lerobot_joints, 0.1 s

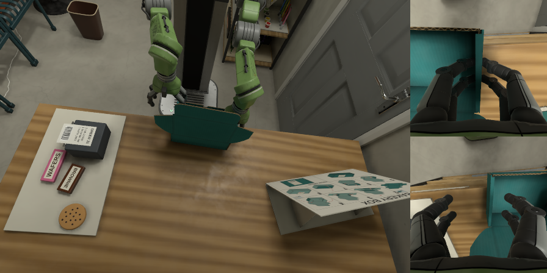R joints -13 2 72 35 55 -141 -18, 549 -88 946, 0 0 -100, 7 100 0, 93, tips 19 -55 147, 18 55 147, -18 55 147, -18 -55 147. L joints -3 13 42 49 48 -132 -44, 585 174 869, 0 0 -100, 8 100 0, 4, tips 18 10 146, 18 -10 146, -18 -10 146, -18 10 145. Torso joints 723. Base. Camera 1019 -14 1637, -44 10 -89, -5 99 13
{"right_j1.pos": -13.2, "right_j2.pos": 2.3, "right_j3.pos": 72.0, "right_j4.pos": 35.3, "right_j5.pos": 54.9, "right_j6.pos": -141.1, "right_j7.pos": -17.8, "right_grip.pos": 74, "right_thumb_x.pos": 18.6, "right_thumb_y.pos": -54.5, "right_thumb_z.pos": 146.7, "right_index_x.pos": 18.4, "right_index_y.pos": 54.9, "right_index_z.pos": 146.5, "right_middle_x.pos": -18.4, "right_middle_y.pos": 54.9, "right_middle_z.pos": 146.8, "right_ring_x.pos": -18.4, "right_ring_y.pos": -54.7, "right_ring_z.pos": 146.9, "left_j1.pos": -2.7, "left_j2.pos": 13.3, "left_j3.pos": 42.2, "left_j4.pos": 49.1, "left_j5.pos": 48.3, "left_j6.pos": -131.7, "left_j7.pos": -43.6, "left_grip.pos": 3, "left_thumb_x.pos": 18.4, "left_thumb_y.pos": 9.9, "left_thumb_z.pos": 145.9, "left_index_x.pos": 18.4, "left_index_y.pos": -10.4, "left_index_z.pos": 145.6, "left_middle_x.pos": -18.4, "left_middle_y.pos": -10.2, "left_middle_z.pos": 145.8, "left_ring_x.pos": -18.4, "left_ring_y.pos": 10.2, "left_ring_z.pos": 145.4, "t1.pos": 723.2, "forward.pos": 0.0, "left.pos": 0.0, "turn_left.pos": 0.0}

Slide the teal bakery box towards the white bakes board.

{"right_j1.pos": -13.1, "right_j2.pos": 2.4, "right_j3.pos": 71.9, "right_j4.pos": 35.3, "right_j5.pos": 54.8, "right_j6.pos": -141.0, "right_j7.pos": -17.8, "right_grip.pos": 74, "right_thumb_x.pos": 18.5, "right_thumb_y.pos": -54.0, "right_thumb_z.pos": 146.6, "right_index_x.pos": 18.4, "right_index_y.pos": 54.7, "right_index_z.pos": 146.6, "right_middle_x.pos": -18.4, "right_middle_y.pos": 54.8, "right_middle_z.pos": 146.9, "right_ring_x.pos": -18.4, "right_ring_y.pos": -55.4, "right_ring_z.pos": 146.7, "left_j1.pos": -2.7, "left_j2.pos": 13.3, "left_j3.pos": 42.1, "left_j4.pos": 49.1, "left_j5.pos": 48.2, "left_j6.pos": -131.6, "left_j7.pos": -43.6, "left_grip.pos": 0, "left_thumb_x.pos": 18.4, "left_thumb_y.pos": -1.9, "left_thumb_z.pos": 139.9, "left_index_x.pos": 18.4, "left_index_y.pos": 6.6, "left_index_z.pos": 137.6, "left_middle_x.pos": -18.4, "left_middle_y.pos": 7.8, "left_middle_z.pos": 137.8, "left_ring_x.pos": -18.4, "left_ring_y.pos": -5.7, "left_ring_z.pos": 138.3, "t1.pos": 723.3, "forward.pos": 0.7, "left.pos": -0.4, "turn_left.pos": 0.0}
